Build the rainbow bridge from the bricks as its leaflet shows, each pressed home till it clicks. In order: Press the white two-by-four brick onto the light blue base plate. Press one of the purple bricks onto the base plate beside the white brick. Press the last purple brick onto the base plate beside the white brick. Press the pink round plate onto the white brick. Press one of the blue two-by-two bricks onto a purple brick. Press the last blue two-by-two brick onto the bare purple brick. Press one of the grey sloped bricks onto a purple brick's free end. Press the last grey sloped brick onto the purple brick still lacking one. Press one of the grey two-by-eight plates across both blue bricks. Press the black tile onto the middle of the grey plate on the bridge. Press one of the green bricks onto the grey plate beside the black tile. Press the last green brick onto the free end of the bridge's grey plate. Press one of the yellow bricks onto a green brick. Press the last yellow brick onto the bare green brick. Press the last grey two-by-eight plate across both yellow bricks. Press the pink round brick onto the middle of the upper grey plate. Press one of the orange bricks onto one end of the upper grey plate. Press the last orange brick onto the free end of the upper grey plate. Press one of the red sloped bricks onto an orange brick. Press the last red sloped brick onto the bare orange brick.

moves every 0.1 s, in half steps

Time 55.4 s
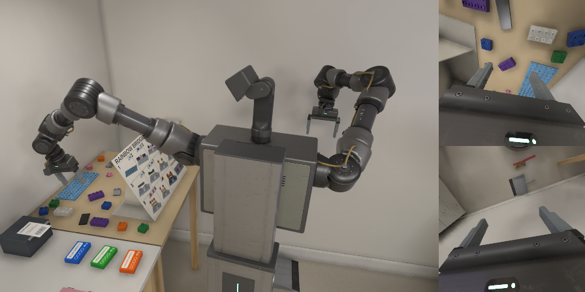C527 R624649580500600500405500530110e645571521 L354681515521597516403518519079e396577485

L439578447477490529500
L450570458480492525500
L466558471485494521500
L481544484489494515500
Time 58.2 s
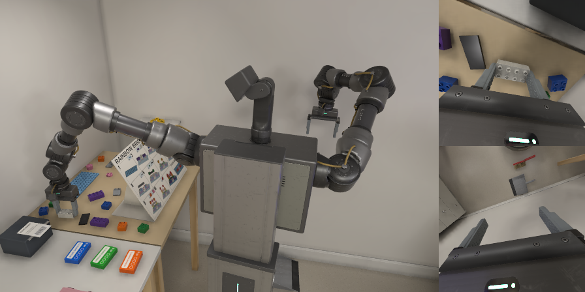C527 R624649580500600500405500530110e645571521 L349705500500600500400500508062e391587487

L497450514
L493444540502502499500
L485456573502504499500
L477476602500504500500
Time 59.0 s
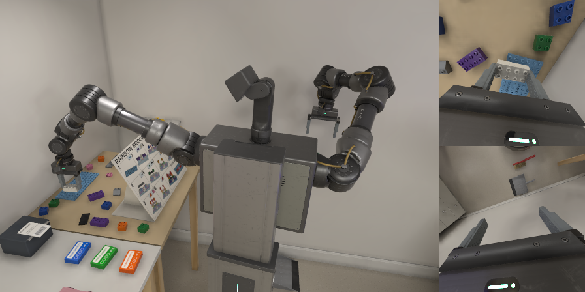C527 R624649580500600500405500530110e645571521 L342695535500600500401500512062e390587505

L475510617
L477516602501504502500
L483522580
L489526552
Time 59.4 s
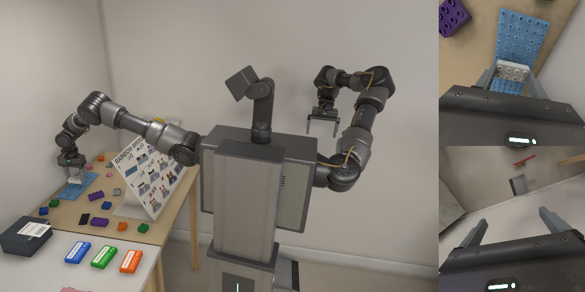C527 R624649580500600500405500530110e645571521 L338699553500600500401500514062e389597520

L494522528
hold
hold
hold
hold
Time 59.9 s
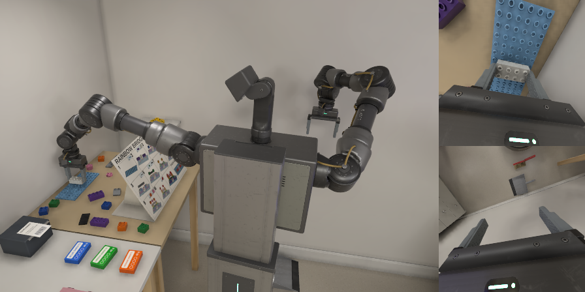C527 R624649580500600500405500530110e645571521 L337701556499600500401499514062e389601523

L500500500
L502504499
L501508497
L501510497
L499510498
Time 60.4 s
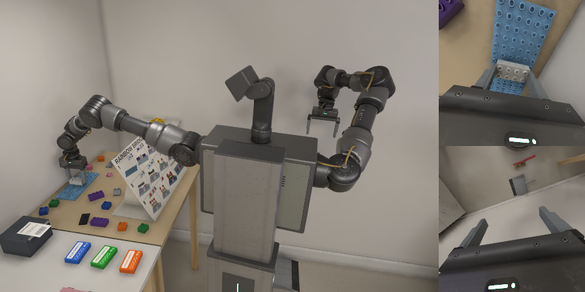C527 R624649580500600500405500530110e645571521 L337702555500600500401499514062e388602523

L500508500
L499504498
L501502497
L504500498
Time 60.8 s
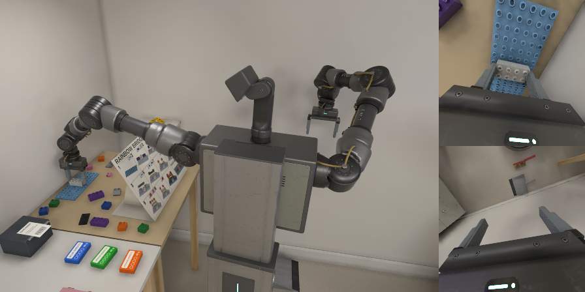C527 R624649580500600500405500530110e645571521 L337703555499600500401499514062e388602523

L503500501
L502500504
L499500503
L496500500
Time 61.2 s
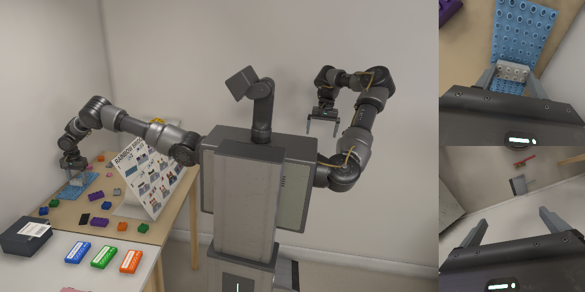C527 R624649580500600500405500530110e645571521 L338703556500600500401499514062e388602523

hold
L499502498
L502506499
L504512498
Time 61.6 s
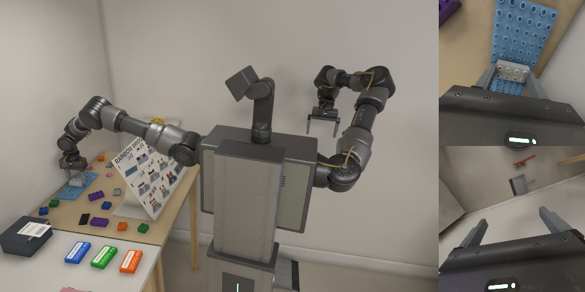C527 R624649580500600500405500530110e645571521 L337704555499600501401499514062e388603523

L504520498
L504526498
L504528498
hold
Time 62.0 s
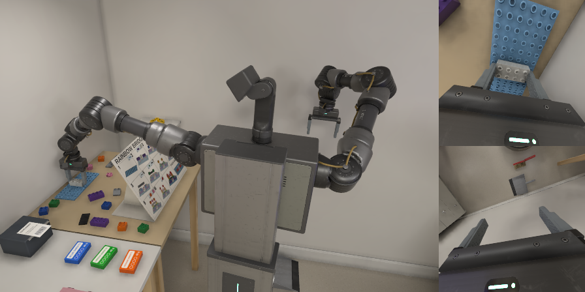C527 R625649580500600500405500530110e645571521 L337704555498600501401498514062e388603523

L504522498
L504512498
L504508498
L504504498
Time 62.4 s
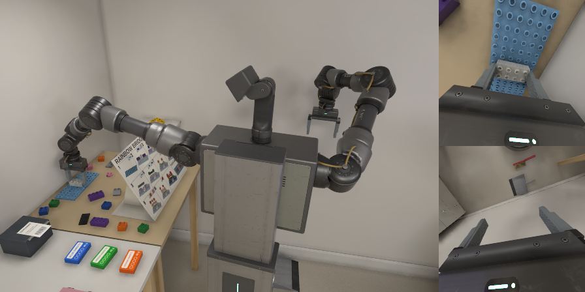C527 R624649580500600500405500530110e645571521 L337704555498600501401498514062e388603523

hold
hold
L502502499498502496510
L502500499498502496506
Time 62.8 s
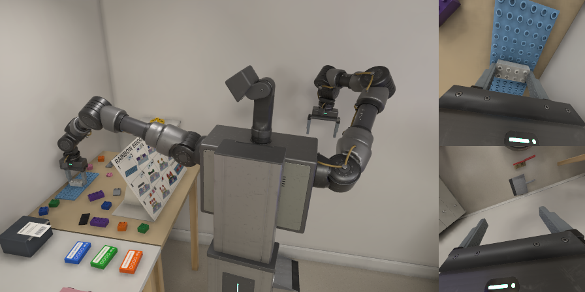C527 R624649580500600500405500530110e645571521 L337704555499600501401499515062e388603523

L500492500
L500484500
L500474500499500498500
L502472499498500496500
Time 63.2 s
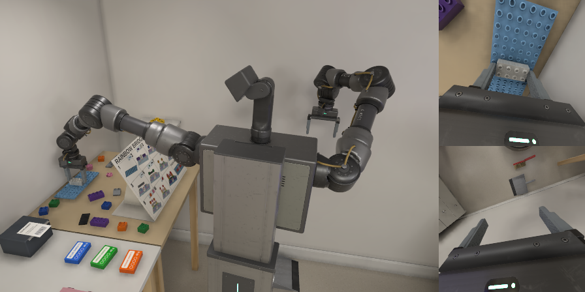C527 R624649580500600500405500530110e645571521 L337701555500600500401500515068e388602523

L502480499
hold
hold
hold
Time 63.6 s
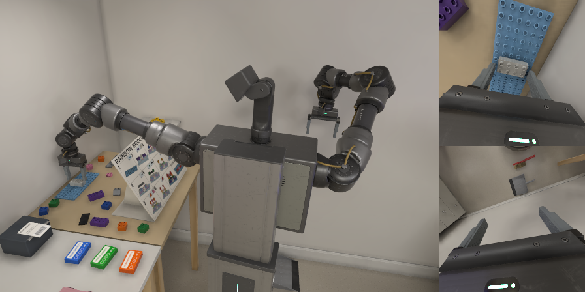C527 R624649580500600500405500530110e645571521 L337699555501600500401502515068e389601524

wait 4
L499500498500500500460
L499498498500500500460
L500498500500500500460
L500498500500500500460
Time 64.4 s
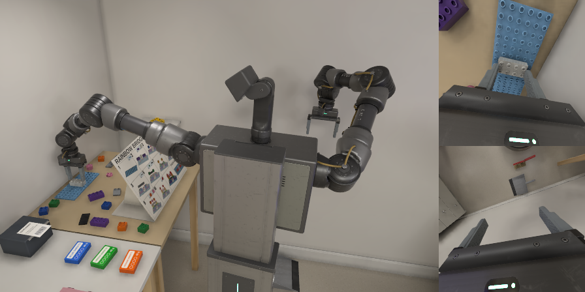C527 R624649580500600500405500530110e645571521 L337699555502600500401502515047e389601524

L502500499500500500466
hold
L500500500
hold
hold
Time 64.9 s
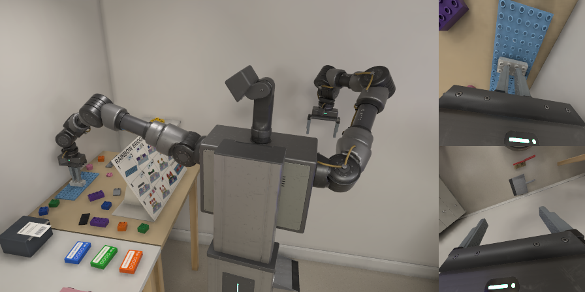C527 R624649580500600500405500530110e645571521 L337699555502600500401502515013e389601524

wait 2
L500502500
L500508500
L500514500
L500518500
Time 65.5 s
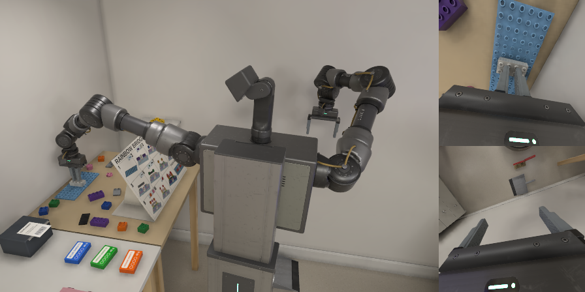C527 R624649580500600500405500530110e645571521 L337700555501600500401501515013e389601524

L501524497
L501528497
hold
L502522499
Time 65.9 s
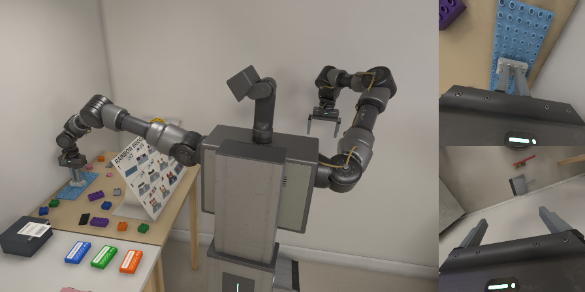C527 R625649580500600500405500530110e645571521 L337700555500600500401500515013e388602524

L502512499
L502506499
L502504499
L502502499
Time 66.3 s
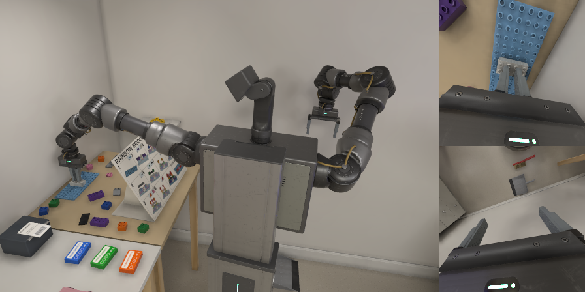C527 R624649580500600500405500530110e645571521 L337700555501600500401501515013e389601523

hold
hold
L501482497499500498534e506482504
L503460497499502498500
L516444487500516500500
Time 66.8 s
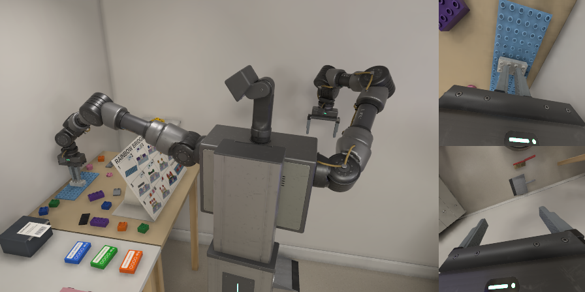C527 R624648580500600500405500530110e645571521 L337697555502600499401502515020e390598524

L536446472501534502500
L560464451501550502500
L578486437501558502500
L588504431500560500500
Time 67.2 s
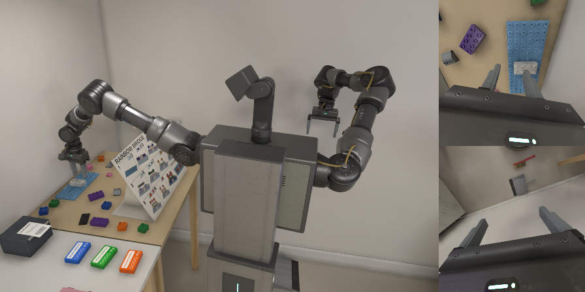C527 R624649580500600500405500530110e645571521 L348690547500600500410500544047e394583515

L587514434500560500500
L580520441500554500500
L566524451500546500500
L545528466500536500500
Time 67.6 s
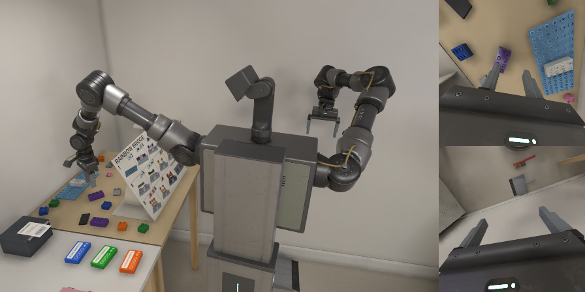C527 R624649580500600500405500530110e645571521 L363693535499600500432500573047e397575508

L526528479500526500500
L511520491499514498500
hold
L502502499
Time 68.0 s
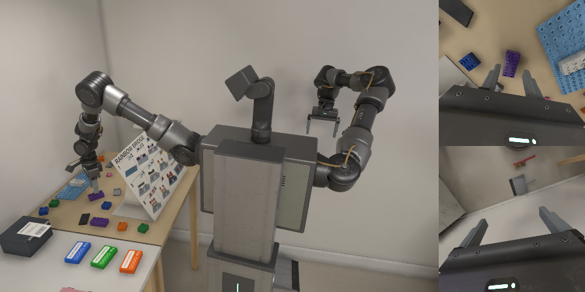C527 R624649580500600500405500530110e645571521 L367697533500600500441500581047e397576508

hold
hold
L499514498
L501530497
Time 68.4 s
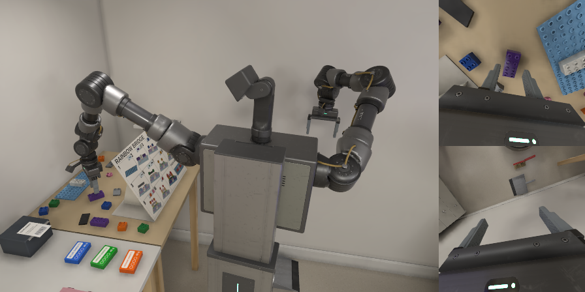C527 R624649580500600500405500530110e645571521 L367698532500600500441500581047e396576508

L501538497
L501536497
L501526497
L501516497
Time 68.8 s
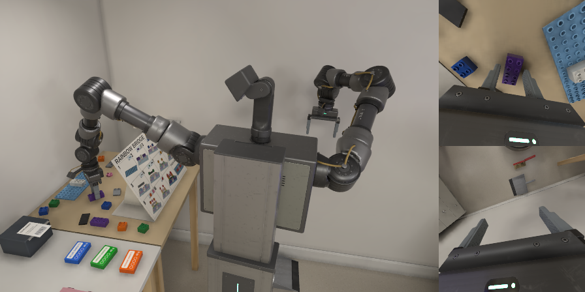C527 R624649580500600500405500530110e645571521 L367705532500600500441500581047e394581509

hold
L500502500
L500500500
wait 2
L500500500502498499460
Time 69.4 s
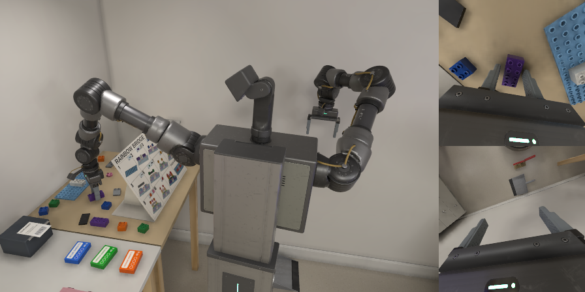C527 R624649580500600500405500530110e645571521 L367706532500600500441500581047e393582509

L500500500502498499460
L500500500500500500460
L500500500500500500460
L500500500500500500469
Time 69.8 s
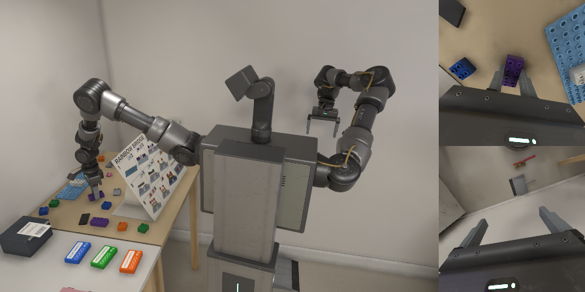C527 R624649580500600500405500530110e645571521 L367706532500600500441500581031e393582509

hold
L500488500
L502468499
L492450501500492500500
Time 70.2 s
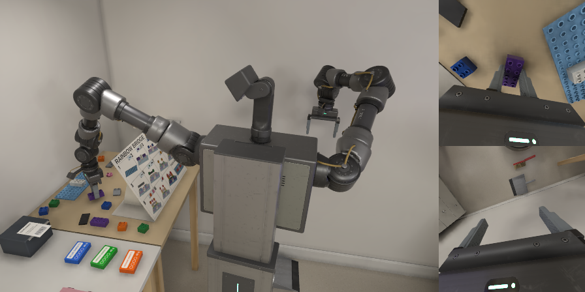C527 R624649580500600500405500530110e645571521 L367704532500600500441500581030e394580509

L476442505500474500500
L453448511500456500500
L427462517500446500500
L407480521500442500500
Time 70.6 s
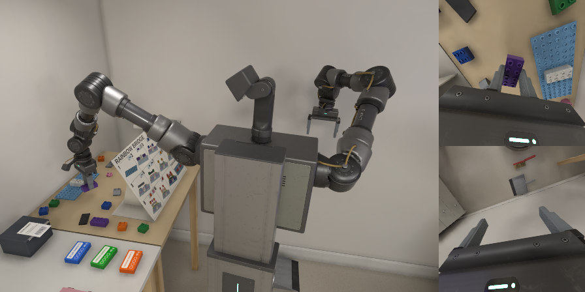C527 R625649580500600500405500530110e645571521 L359693534500600500423500563030e396577507

L401490523500440500500
L408498523500444500500
L420504520500450500500
L439512514501460502500
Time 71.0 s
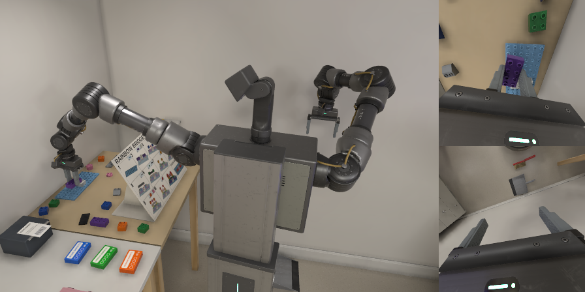C527 R624649580500600500405500530110e645571521 L341693538501600500404501530030e391588511

L461520510501470502500
L480520504499482503500
L492510501500492500500
hold
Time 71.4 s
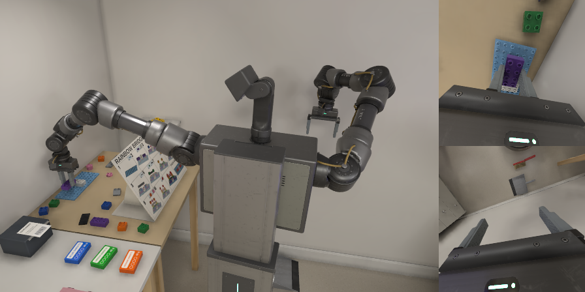C527 R624649580500600500405500530110e645571521 L335696540500600500401500515030e388594513

L502498499500500500500
L502500499
hold
L500502500
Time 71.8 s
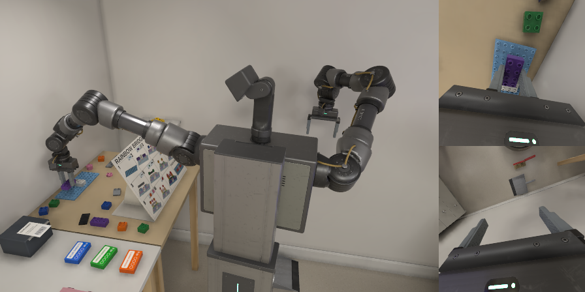C527 R624649580500600500405500530110e645571521 L335696540500600500401500515030e388594513

L499508498
L500514496
L500520496
L499522498
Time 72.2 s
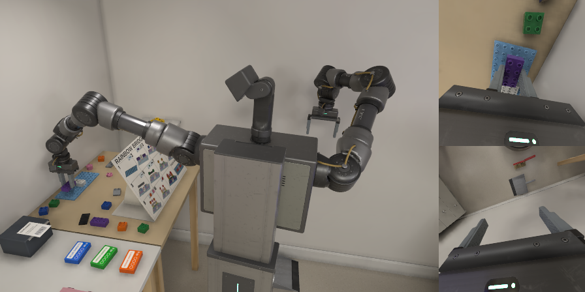C527 R624649580500600500405500530110e645571521 L335698539500600500401500515030e388595513

L500522500
L500520500
L500516500
L501512502
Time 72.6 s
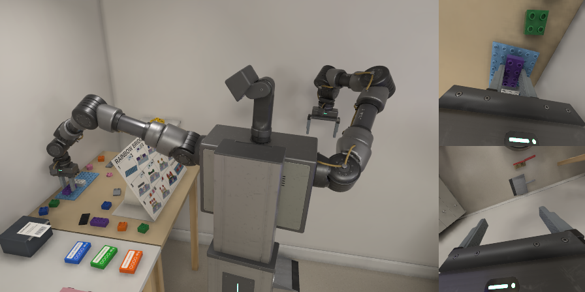C527 R624649580500600500405500530110e645571521 L335703539500600500401500515030e387598513

L501506502
L503502501
L501500502
L499500503
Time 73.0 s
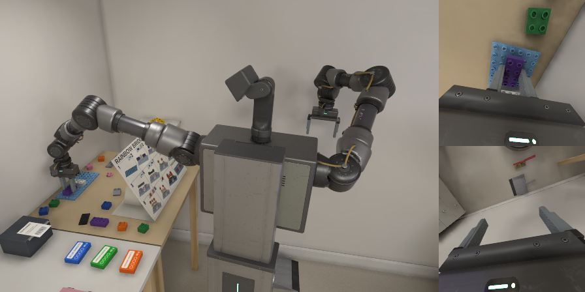C527 R624649580500600500405500530110e645571521 L335703539500600500401500515030e387599513

L496500502
L497500499
L500500496
L503500497
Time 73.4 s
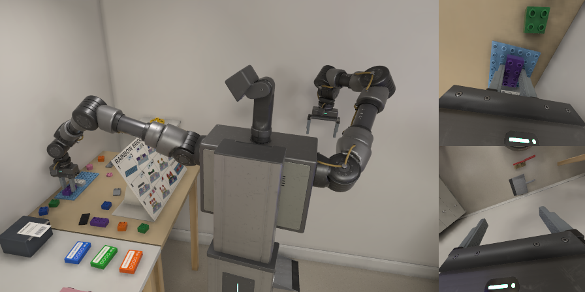C527 R624649580500600500405500530110e645571521 L335704539500600500401500515030e387599513

hold
L501504502
L501510502
L501518502
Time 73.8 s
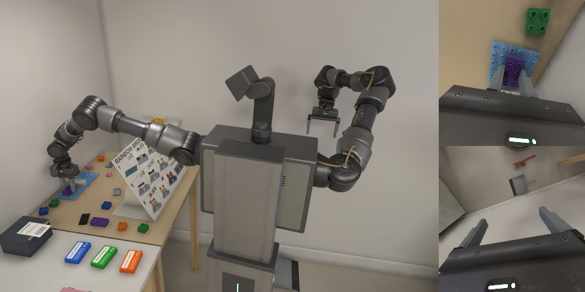C527 R624649580500600500405500530110e645571521 L335704539500600500401500515030e387599513

L501526502
L501532502
L501532502
L501526502
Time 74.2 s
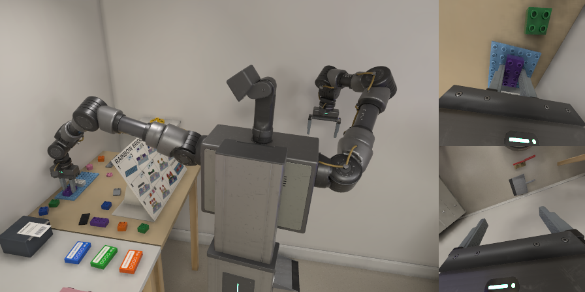C527 R625649580500600500405500530110e645571521 L335704539499600501401499515030e386601514

L501518502
L501510502
L501506502
L501502502
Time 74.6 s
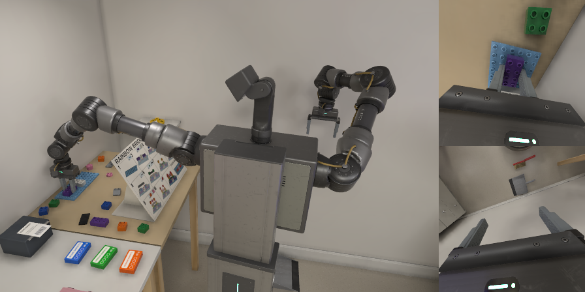C527 R624649580500600500405500530110e645571521 L335704539500600501401500515030e387600513

hold
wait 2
L500502500500500500517
hold
hold
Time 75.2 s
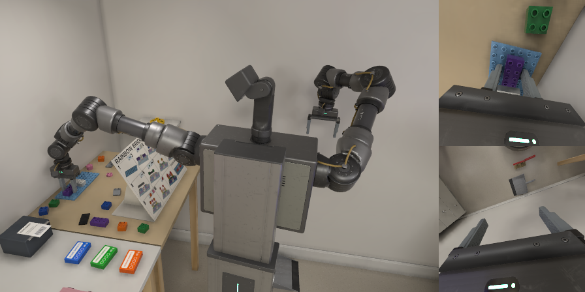C527 R624649580500600500405500530110e645571521 L335705539500600501401500515048e387600513

hold
L501488497
L502468499
L506452493499508498500
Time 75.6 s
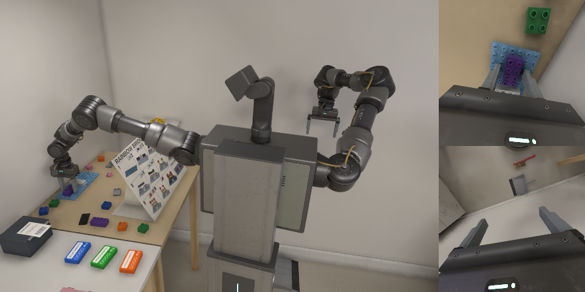C527 R624649580500600500405500530110e645571521 L335702539500600500401500515047e387598513

L517444484501524497500e519446488
L536452466504540494500e522436474
L554466447506552493500
L566482436506558493500
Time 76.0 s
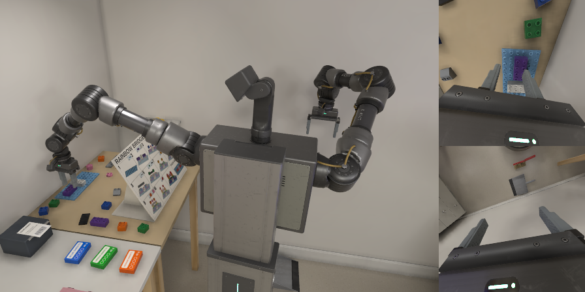C527 R624649580500600500405500530110e645571521 L341693534503600502407502538047e391587508

L571492430504558494500
L571496432505558491500
L571500432505558491500
L571500430505560491500
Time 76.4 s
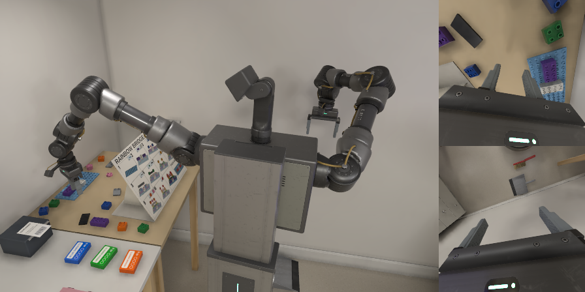C527 R624649580500600500405500530110e645571521 L355692520509600503430504571047e395577500

L571500430504558494500
L572500429504558494500
L571500430505558491500
L570502428505560491500
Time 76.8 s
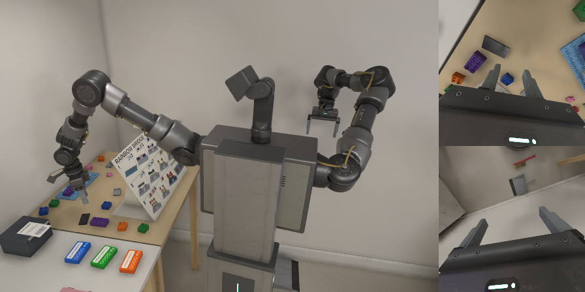C527 R624649580500600500405500530110e645571521 L369692506514599502464503593047e399571497

L570504428505560491500
L566508434504556494500
L559512443504548494500
L544518456502538495500
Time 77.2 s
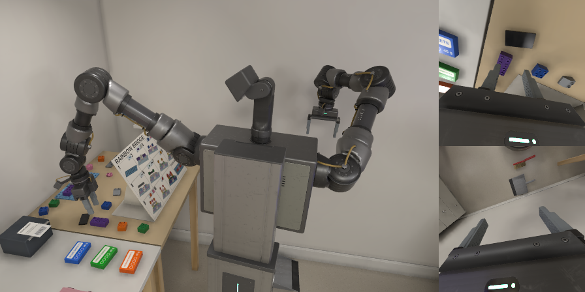C527 R624649580500600500405500530110e645571521 L382694493519598499501501600047e401568496

L527522471503530497500
L515520483501520497500
hold
hold
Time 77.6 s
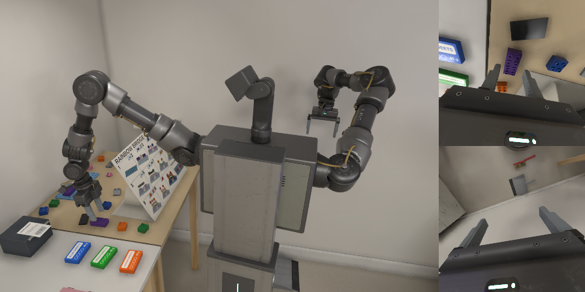C527 R624649580500600500405500530110e645571521 L386698489520598497516500599047e400570496

hold
L502514499
L502528499
L502536499
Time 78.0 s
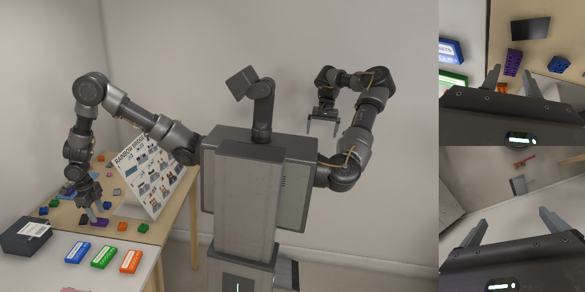C527 R624649580500600500405500530110e645571521 L386700489520598497515500599047e398572496

L499534498
L502526499
L502516499
L502506499
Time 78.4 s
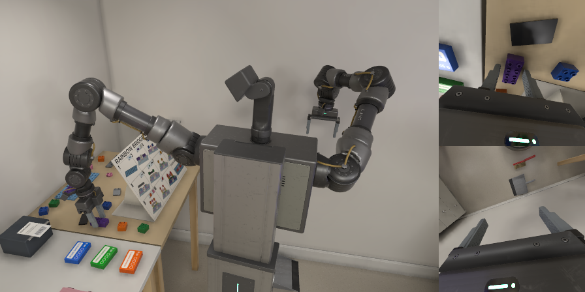C527 R624649580500600500405500530110e645571521 L386705489520598497515500599047e395577496

hold
hold
L500500500500500500460
L500500500500500500460
L500500500500500500460
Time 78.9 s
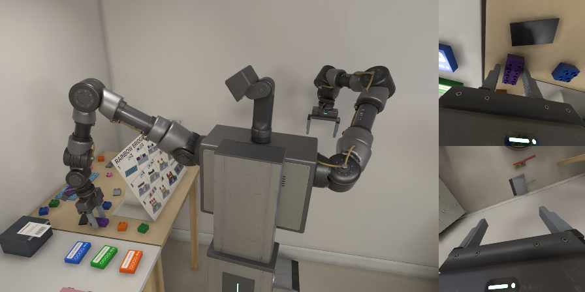C527 R624649580500600500405500530110e645571521 L386706488520598497515500599039e395577496

hold
L500500500500500500468
hold
L500496500
L500478500
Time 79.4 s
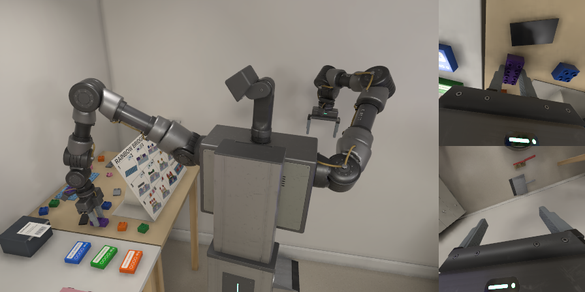C527 R624649580500600500405500530110e645571521 L386705489520598497515500599030e395577496

L497456503500502500500
L488444522500518500500
L474444547500534500500
L457460578500548500500
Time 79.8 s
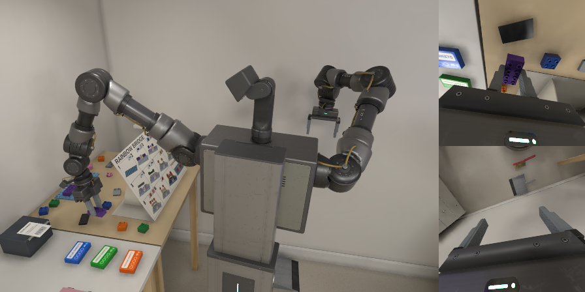C527 R624649580500600500405500530110e645571521 L383695494519598494530500595030e400569500

L444476599500556500500
L439490610499558498500
L437494610500558500500
L437496610500558500500
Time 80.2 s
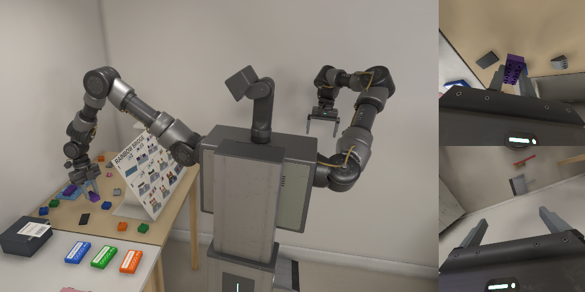C527 R624649580500600500405500530110e645571521 L371692516516598486564500576030e401571515

L437496610501558502500
L438496612502558499500
L436496613502558499500
L436496611501558502500
